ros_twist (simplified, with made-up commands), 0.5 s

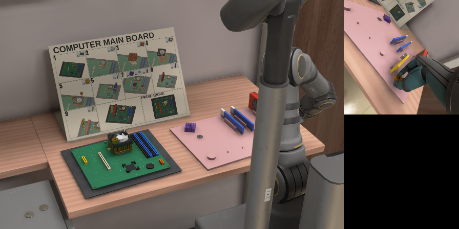R 369 -211 898, 0 1 -100, 98 22 0, 6, tips 12 26 104, 13 52 105, 6 37 55. Base. Camera -779 674 1831, 78 -34 -52, -40 -92 1

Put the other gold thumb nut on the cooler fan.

twist: {linear: {x: 0.055, y: 0.154, z: 0.095}, angular: {x: -0.01, y: 0.00, z: 0.35}}
gripper: {position: 0.000}
thumb: {thumb_x: 0.000, thumb_y: 0.000, thumb_z: 0.000}
index: {index_x: 0.000, index_y: 0.000, index_z: 0.000}
middle: {middle_x: 0.000, middle_y: 0.000, middle_z: -0.003}
cmd_vel: {linear: {x: 0.000, y: 0.000}, angular: {z: 0.000}}
